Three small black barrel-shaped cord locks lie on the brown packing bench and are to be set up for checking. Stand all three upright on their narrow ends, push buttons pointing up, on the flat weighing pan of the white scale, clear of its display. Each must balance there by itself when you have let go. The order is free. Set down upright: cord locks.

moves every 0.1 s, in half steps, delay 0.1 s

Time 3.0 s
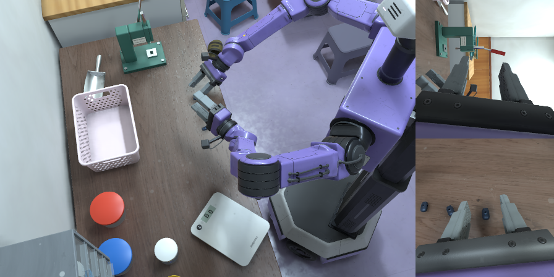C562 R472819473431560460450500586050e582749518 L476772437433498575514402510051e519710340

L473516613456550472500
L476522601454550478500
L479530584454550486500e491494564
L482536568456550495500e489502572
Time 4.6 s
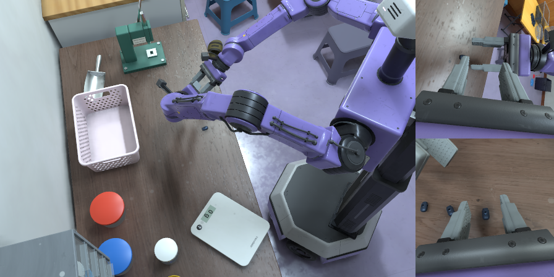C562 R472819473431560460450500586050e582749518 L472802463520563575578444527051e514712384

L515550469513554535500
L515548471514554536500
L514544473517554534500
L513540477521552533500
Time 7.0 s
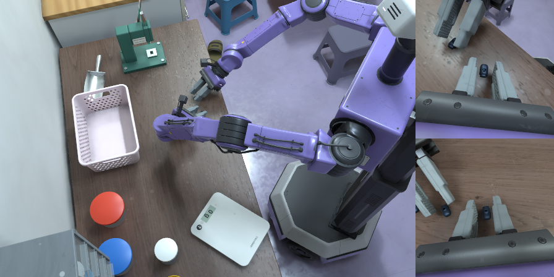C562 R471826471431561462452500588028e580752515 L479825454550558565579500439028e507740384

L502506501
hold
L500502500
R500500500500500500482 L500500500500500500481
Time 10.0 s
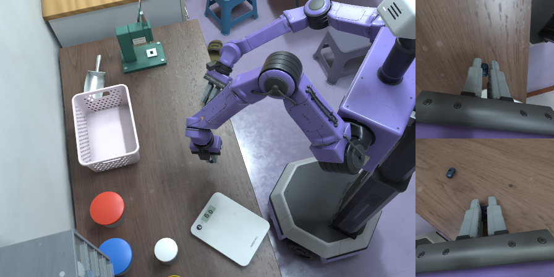C562 R483827465453561436420500559014e585764517 L491813395515599495598484488014e534693397

L532502338453482511500
L532504338455484510500
L532508338455484510500
L531512340457484510500
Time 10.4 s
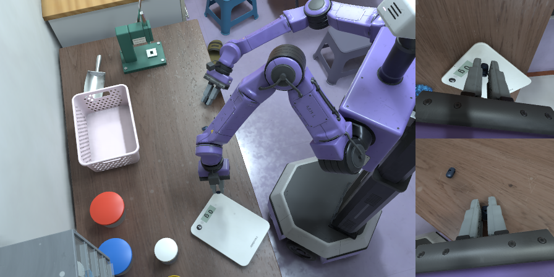C562 R483827465453561436420500560014e585764517 L496813366511595471599489503014e537695404

L529516352460484509500
L525520366462486508500
L522526390469490507500
L517530413474492505500
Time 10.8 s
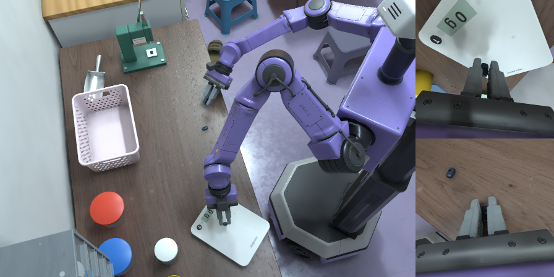C562 R483827465453561436420500560014e585764518 L501816341510586451599497514014e532703408

L513528443
L506526466491498502500
L502518486
hold
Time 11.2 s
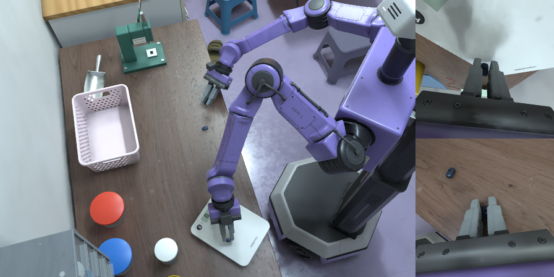C562 R483827465453561436420500560014e585764518 L503821331510582443599500517014e527712409

hold
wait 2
L500504500
L500506500
L500508500
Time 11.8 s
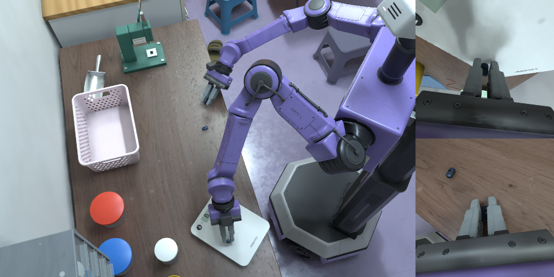C562 R483827465453561436420500560014e585764517 L503822331510582443599500517014e526713409

hold
L502504501
hold
L502502501
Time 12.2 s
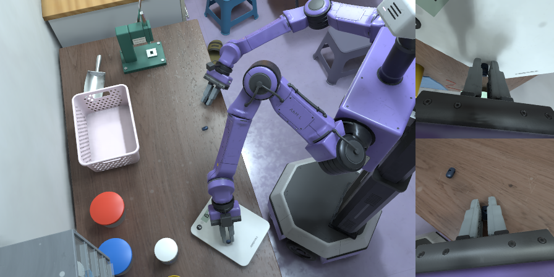C562 R483827465453561436420500560014e585764517 L503823331510582443599500517014e525714409

L500502500
L500504500
L500500500
hold
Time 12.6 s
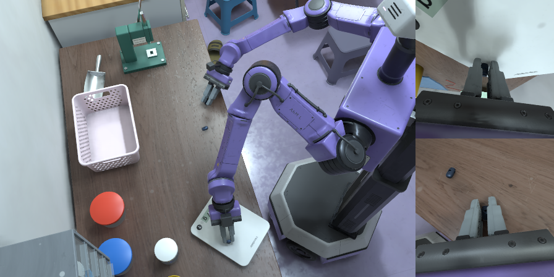C562 R483827465453561436420500560014e585764517 L503823331510581443599500517014e525715409

hold
hold
hold
hold
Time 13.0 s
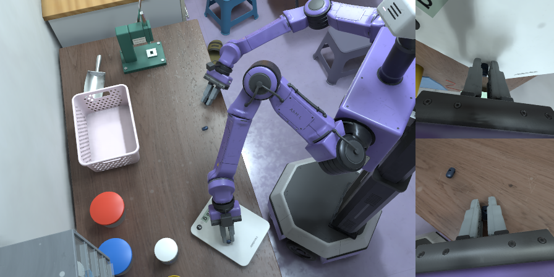C562 R483827465453561436420500560014e585764517 L503823331510582443599500517014e525714409

R500500500500500500515 L500500500500500500516
hold
hold
hold
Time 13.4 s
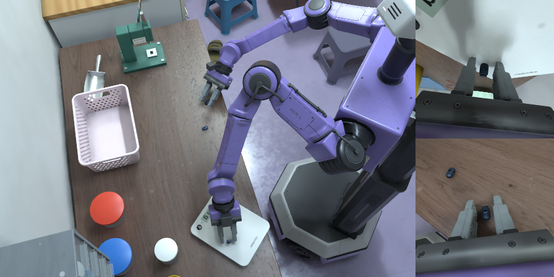C562 R483827465453561436420500560029e585764517 L503823331510582443599500517030e525714409

hold
hold
R502488501 L499486504
R505476504500504500500 L497470511
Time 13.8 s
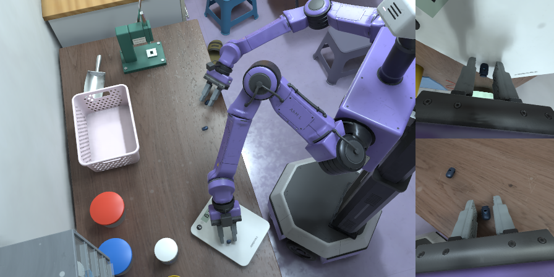C562 R483827465453561436420500560029e585764517 L503823331510582443599500517030e525714409

R510466507502516499500 L495458532509504498500
R516462509503528497500 L492456554520508496508
R524458509504542495500 L487462578536514492500
R534452506502548492500 L485470594548518487500
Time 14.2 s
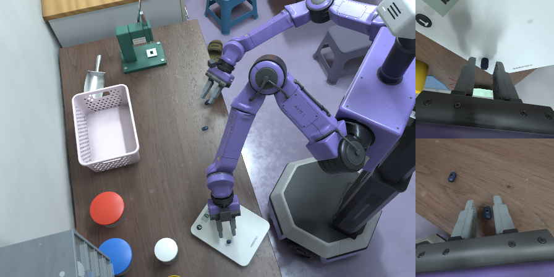C562 R484822466448562441425500566029e587759522 L502817336509584447599498515032e530708409

R545450503502548492500 L482478603552520486500
R552450507500546492500 L481484605552520488500
R563446521502548492500e478260356 L479488611552520488500
R573434534504550493500e505286335 L478490623556522487500
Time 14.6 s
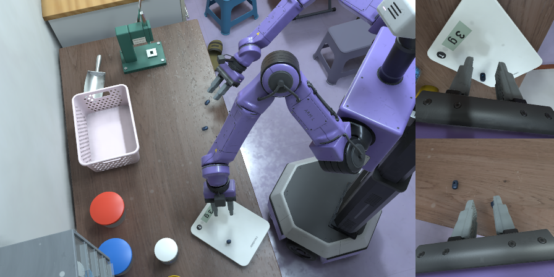C562 R491814465437565457445502584029e585728520 L499813353511595471599489502038e534693397

R580430540506548493500e532330345 L475492639558522486500
R579434536506538495500e546372368 L476494651561522485500
R568448524503526497500e546412403 L473498659558522486500
R550464515501514496500e539444441 L473500661558522486500
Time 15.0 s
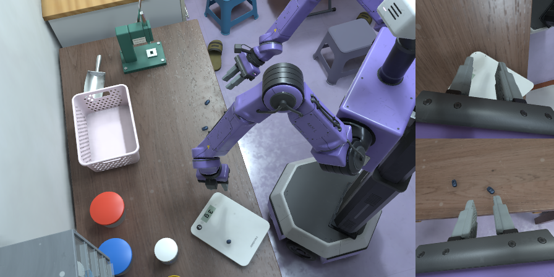C562 R504802471430567477470501595029e589695494 L495811376517599501597483484038e533688383

R530478505501508498500e526470470 L473502661556522487500
R515492500e514488488 L473504661556520487500
Re505496497 L473504661553518489500
L474508657552518488500
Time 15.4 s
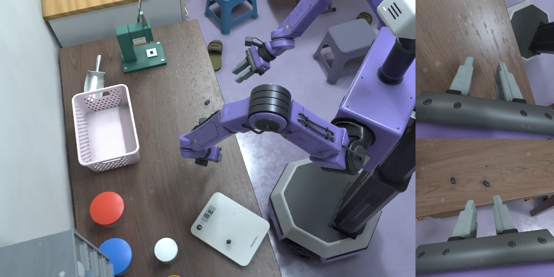C562 R511797473429568482477501597029e594688486 L491812404527591530592484465038e524694373

L475510655549518490500
L476514656547516491500
R500500500 L477516654545516490500
L480520653545514490500
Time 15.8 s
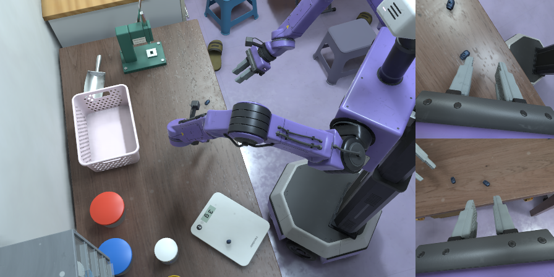C562 R511797473429568482477501597029e594688486 L487813431538577551586490451038e514709373

L482524643540514491500
L488528626534510491500
L493528600525506495500
L498528570
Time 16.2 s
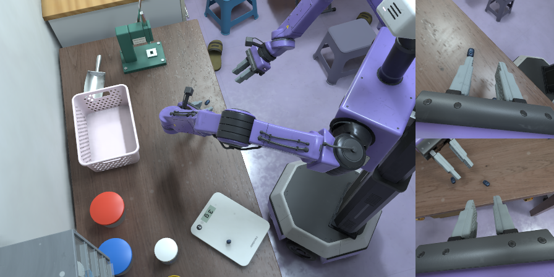C562 R511797473429568482477501597029e594688486 L484817456548561563581497441038e508729382

L501522544
hold
hold
hold
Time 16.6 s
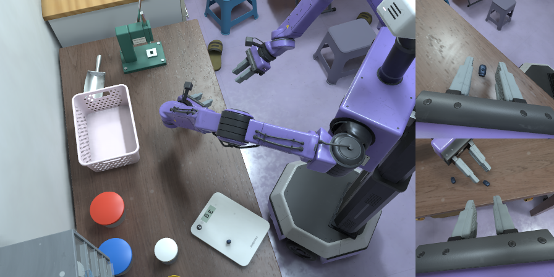C562 R512797473429568482477501597029e594688486 L484821466549557566580500440038e508738387

L500502500
L500502500
L502506501
L503510503
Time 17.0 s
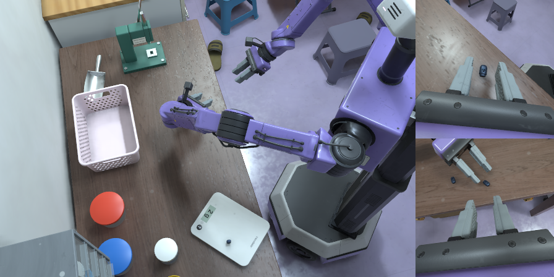C562 R511797473429568482477501597029e594688486 L484821466549557566580500441038e508738387

L505516506502500501490
L507522506
L507524506
L505522506
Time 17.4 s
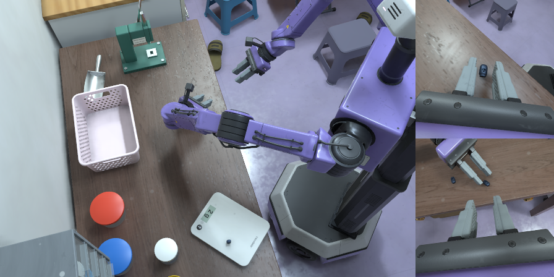C562 R511797473429568482477501597029e594688486 L484824467549557566580500441028e508740388

L503518503
L501512502
L501506502
hold
